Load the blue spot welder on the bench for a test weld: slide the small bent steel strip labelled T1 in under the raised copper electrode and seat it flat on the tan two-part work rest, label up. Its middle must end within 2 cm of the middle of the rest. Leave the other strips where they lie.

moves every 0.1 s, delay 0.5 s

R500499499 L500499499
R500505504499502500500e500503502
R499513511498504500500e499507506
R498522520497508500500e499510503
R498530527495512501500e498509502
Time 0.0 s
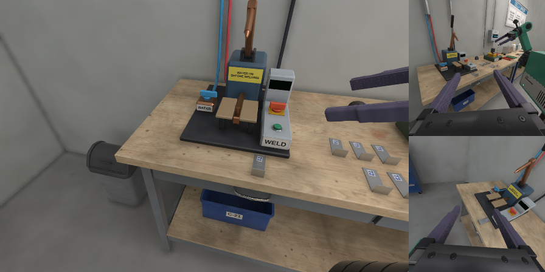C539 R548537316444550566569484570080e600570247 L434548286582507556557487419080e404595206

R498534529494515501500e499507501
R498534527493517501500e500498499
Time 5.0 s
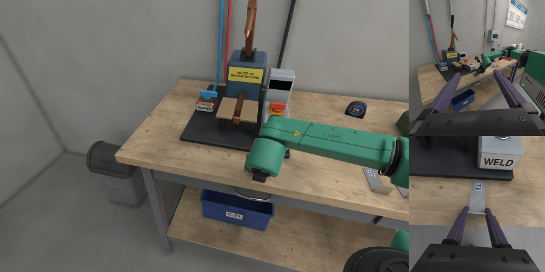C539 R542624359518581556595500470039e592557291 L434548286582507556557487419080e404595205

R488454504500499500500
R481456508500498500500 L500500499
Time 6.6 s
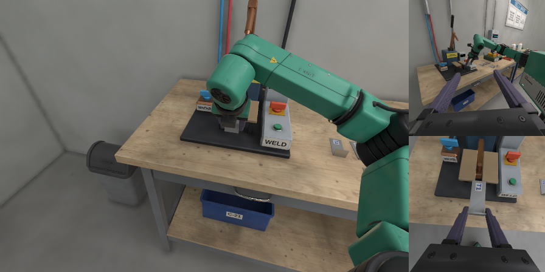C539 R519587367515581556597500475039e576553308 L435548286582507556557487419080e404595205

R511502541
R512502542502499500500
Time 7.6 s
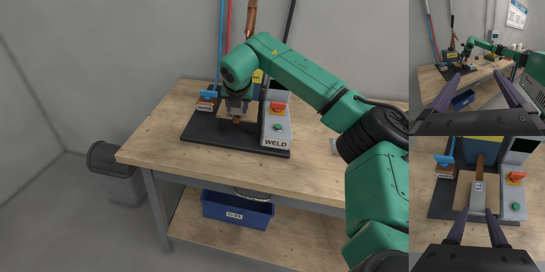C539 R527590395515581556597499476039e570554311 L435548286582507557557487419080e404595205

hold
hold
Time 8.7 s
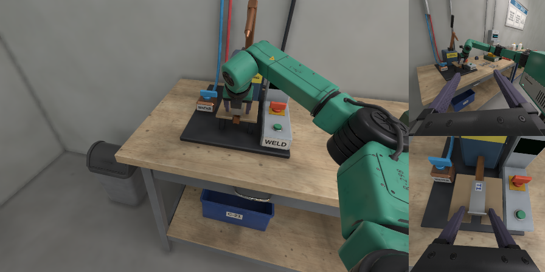C539 R528595402514581557597500476072e567556313 L435548286582507556557487419080e404595205

R497481486
R495471477
R493466469499500500500
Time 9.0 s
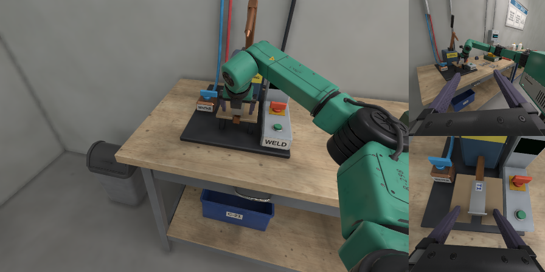C539 R528595401514581557597500476079e567556313 L435548286582507556557487419080e404595205

R491467461498500500500
R489473457497500501500
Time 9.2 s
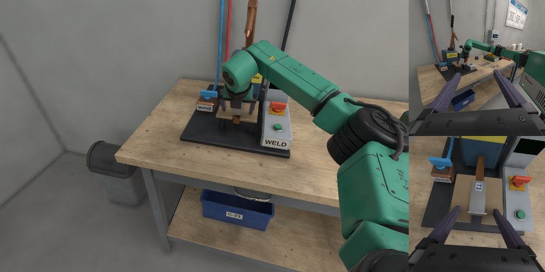C539 R528594401514581557597500476079e567556313 L435548286582507556557487419080e404595205

R491482462
R493490469498500500500
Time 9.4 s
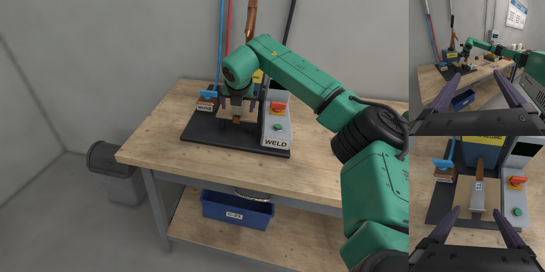C539 R527589397514581557597500476079e568555312 L435548286582507556557487419080e404595205

R496495482
hold
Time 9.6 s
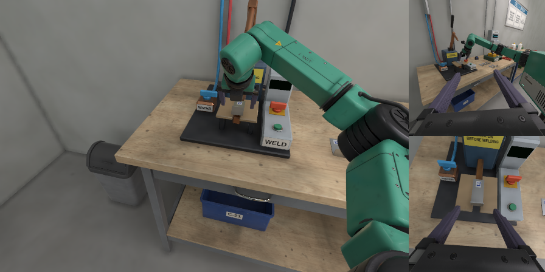C539 R525582391514581557597500476079e570553311 L435548286582507556557487419080e404595205

hold
hold
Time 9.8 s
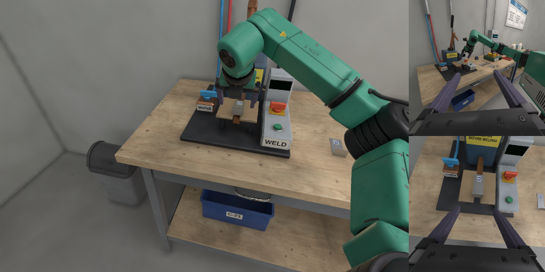C539 R523576382513582556597501476079e572551310 L435548286582507556557487419080e404595205

hold
hold
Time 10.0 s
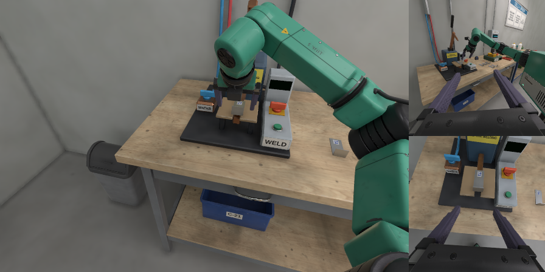C539 R522575376513582556597500477079e573551310 L435548286582507556557487419080e404595205

hold
hold
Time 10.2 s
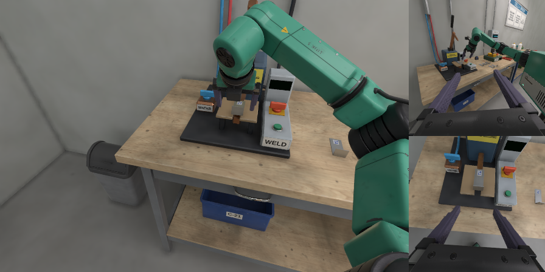C539 R521575376513582555597500476079e573551310 L435548286582507556557487419080e404595205

hold
hold
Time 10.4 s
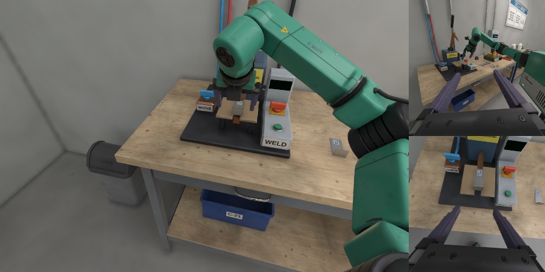C539 R521575376513583555597500476079e573551310 L435548286582507556557487419080e404595205

hold
hold
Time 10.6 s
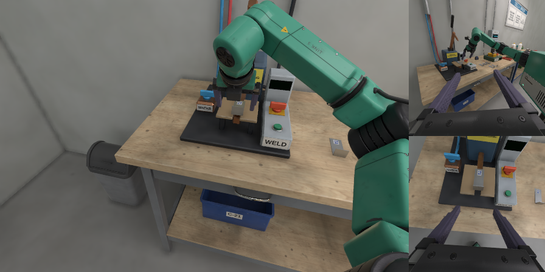C539 R521575376513583555597500476079e573551310 L435548286582507556557487419080e404595205

hold
hold
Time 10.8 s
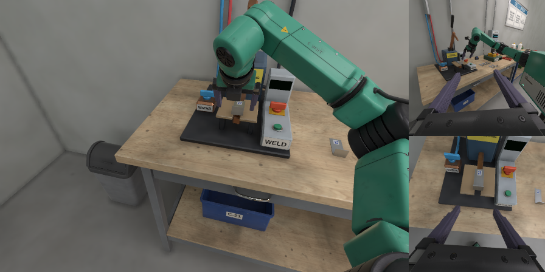C539 R521575376513583555597500476079e573551310 L435548286582507556557487419080e404595205

hold
hold
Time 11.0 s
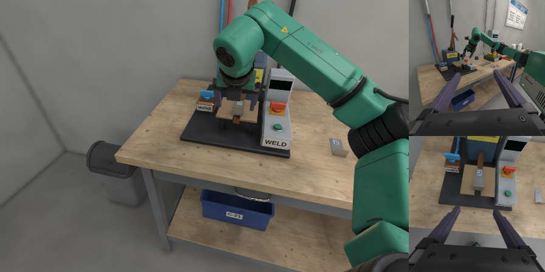C539 R521575376513583555597500476079e572551310 L435548286582507556557487419080e404595205

done
